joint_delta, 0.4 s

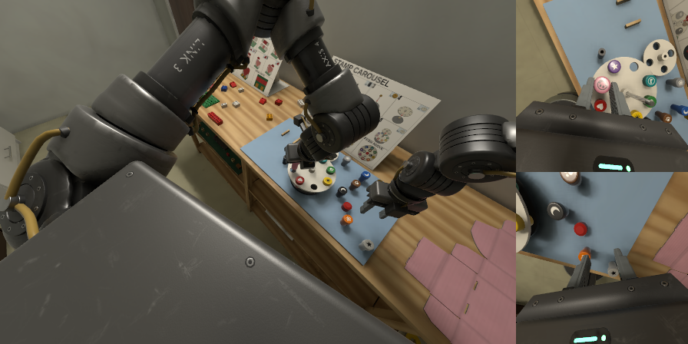R joints 110 18 -121 118 -60 5 -9, 452 -150 109, 0 0 -100, 26 -97 0, 43. L joints 116 -3 -124 119 -72 -4 63, 482 120 141, 35 27 -90, 61 -79 0, 29. Torso joints 674. Camera 110 38 598, 47 30 -83, 54 -84 0

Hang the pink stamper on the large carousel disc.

R501500500500500501500500 L515418457515485476583492 T499
